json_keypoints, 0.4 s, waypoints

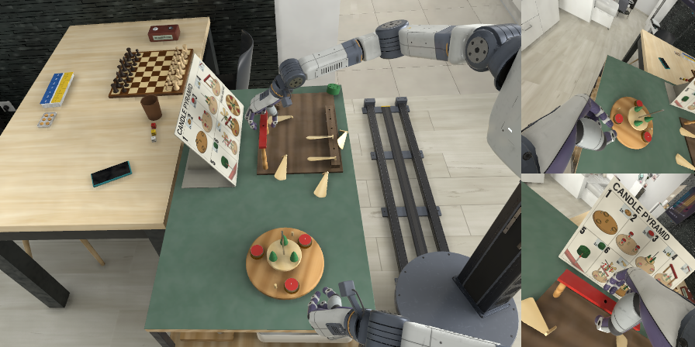R 529 -611 134, 0 0 -100, 93 -38 0, 48, tips 15 15 124, 24 78 125, 6 79 125, -10 40 66, -22 39 60. L 621 37 194, -28 -77 -57, -91 3 41, 0, tips 15 -37 124, 16 -57 126, 6 -44 74, -10 -40 66, -22 -39 59. Base. Camera 810 367 1084, -16 -62 -77, -94 34 -9
{"right": {"points": [529.0, -610.6, 253.6, 497.1, -598.0, 133.6, 560.4, -623.7, 133.5], "thumb": [14.9, 14.8, 124.3], "index": [23.6, 77.5, 125.4], "middle": [6.4, 78.5, 125.3], "ring": [-10.1, 39.8, 66.0], "little": [-21.7, 39.0, 59.9]}, "left": {"points": [654.9, 129.7, 262.3, 611.8, 37.6, 197.9, 630.0, 36.9, 189.7], "thumb": [15.2, -36.6, 124.5], "index": [16.2, -57.4, 125.8], "middle": [6.0, -43.6, 73.8], "ring": [-9.8, -40.2, 65.9], "little": [-21.6, -38.8, 59.4]}, "base": [0.0, 0.0, 0.000]}

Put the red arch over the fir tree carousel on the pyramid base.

{"right": {"points": [529.6, -608.7, 249.6, 503.3, -598.6, 129.6, 555.5, -619.3, 129.6], "thumb": [15.0, 21.4, 123.8], "index": [23.6, 73.4, 125.0], "middle": [6.4, 74.4, 124.8], "ring": [-10.2, 40.3, 65.0], "little": [-20.7, 39.0, 58.4]}, "left": {"points": [654.6, 129.2, 263.1, 611.2, 37.1, 198.7, 630.0, 36.4, 190.3], "thumb": [15.1, -36.7, 124.5], "index": [16.0, -57.3, 125.8], "middle": [5.8, -43.4, 73.4], "ring": [-9.9, -40.2, 65.4], "little": [-21.4, -38.7, 59.3]}, "base": [-0.1, -0.4, 0.000]}
